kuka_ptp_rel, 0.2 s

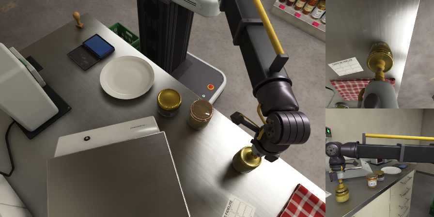R joints 51 94 155 168 0 -94 -56, 553 -623 988, 0 0 -100, -8 100 0, 0. Torso joints 630. Camera 453 -934 1589, -27 41 -87, 80 60 3

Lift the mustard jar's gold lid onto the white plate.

PTP_REL {A1 0.52, A2 1.56, A3 -7.7, A4 -7.8, A5 -0.10, A6 1.64, A7 -0.52}
